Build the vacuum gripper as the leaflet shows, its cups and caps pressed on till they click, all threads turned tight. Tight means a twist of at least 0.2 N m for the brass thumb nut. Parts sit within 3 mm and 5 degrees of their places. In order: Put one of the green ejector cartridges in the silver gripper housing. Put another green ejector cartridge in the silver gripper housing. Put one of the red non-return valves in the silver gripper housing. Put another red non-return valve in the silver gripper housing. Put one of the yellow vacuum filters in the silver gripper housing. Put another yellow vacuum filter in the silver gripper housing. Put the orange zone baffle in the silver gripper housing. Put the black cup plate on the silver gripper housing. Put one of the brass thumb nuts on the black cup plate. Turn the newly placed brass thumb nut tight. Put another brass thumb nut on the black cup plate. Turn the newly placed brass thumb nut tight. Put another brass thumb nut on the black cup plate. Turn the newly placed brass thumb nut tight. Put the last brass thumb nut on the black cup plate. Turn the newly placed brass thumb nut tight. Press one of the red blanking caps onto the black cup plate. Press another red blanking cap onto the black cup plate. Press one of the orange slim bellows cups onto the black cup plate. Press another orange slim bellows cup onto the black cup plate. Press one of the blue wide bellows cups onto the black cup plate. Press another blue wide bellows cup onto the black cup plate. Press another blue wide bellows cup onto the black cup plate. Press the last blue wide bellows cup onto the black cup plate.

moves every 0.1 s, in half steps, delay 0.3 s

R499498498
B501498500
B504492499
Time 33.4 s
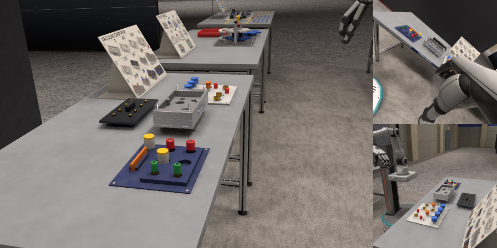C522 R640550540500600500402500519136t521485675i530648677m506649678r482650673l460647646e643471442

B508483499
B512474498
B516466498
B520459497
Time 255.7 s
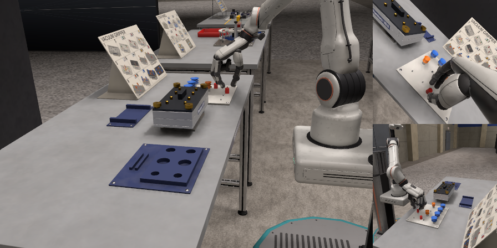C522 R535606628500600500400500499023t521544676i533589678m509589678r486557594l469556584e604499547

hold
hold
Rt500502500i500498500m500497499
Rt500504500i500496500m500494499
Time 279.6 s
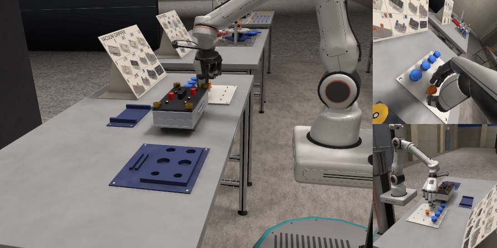C522 R508607608500600500507500600037t521537677i533595678m509596678r486557594l469556585e594498535

Ri500494500m500495500
Rt500499500i500499500m500495500
Ri500500499m500494500
Rt500507498i499494498m500497498
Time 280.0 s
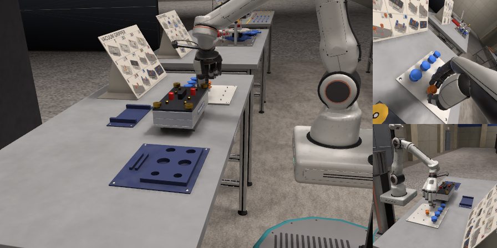C522 R508607608500600500507500600024t521543677i534587679m509588678r486557594l469556585e594498535

Rt502520495i499489497m500494497r500500497l501500497
R502498499t502521494m500494496r500500496l501501496
R502486499t502523494i498489497m500492497r500500496
R501470497t503523493i497487496m500491496r500500496l501501496
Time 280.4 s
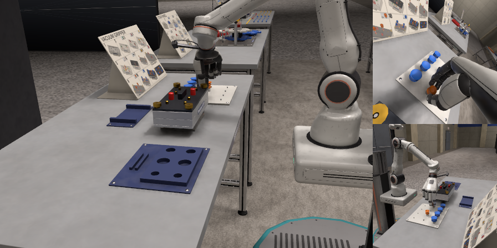C522 R508607608500600500507500600022t521541677i534586678m509584679r486557594l469556585e594498535

R500448496t503522494r500500496
R498432488r500500496l501501497
R493422470t503523493i497486495m499490495r500501496l500501497
R491420452t504526492i497484495m499488495r500501496l500501497
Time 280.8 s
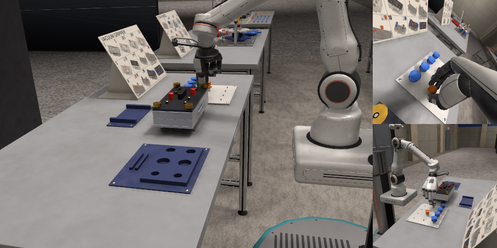C522 R508604608500600500507500600019t521544676i534585679m509585678r486557589l470557580e596498534

R486428433t504529490i497483494m499487494r500501496l500501497
R483442419t504531489i497482493r499501496l500501497
R478458408499500498500l500501497
R479470405r499502498
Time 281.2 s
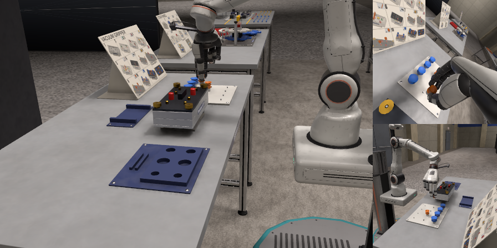C522 R506588602500600500507500600019t521544676i534585679m509584678r486558584l470558576e601496531

R478478401
R477484400
R477492400t505530490r500502499
R477496400
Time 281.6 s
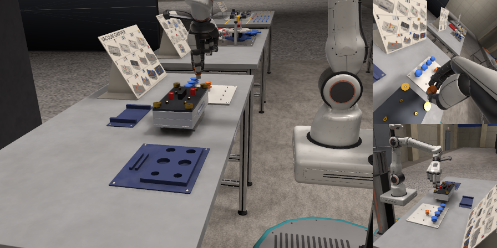C522 R502578583500600501507499600018t520545676i535584678m509584678r486559580l469559573e605496528

R478498401
R479502403
R483508419
R486516439
